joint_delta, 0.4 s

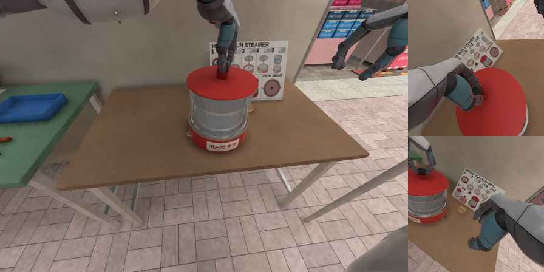R joints -8 72 81 118 92 -89 20, 496 -580 317, 1 17 -98, 100 -8 0, 54, tips 21 21 153, 34 95 155, 9 96 154. L joints 142 11 -86 96 80 -69 46, 684 -266 304, 1 1 -100, -71 70 0, 20, tips 27 -38 152, 33 -80 155, 8 -77 153. Torso joints 281. Base. Camera 253 -29 490, 64 -26 -73, -37 -93 0

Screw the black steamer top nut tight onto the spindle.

R499497499501499501498501t500500500i500501500m500501500 L480510513483560543340485t494471489i498519494m500512494 T502 B500500500
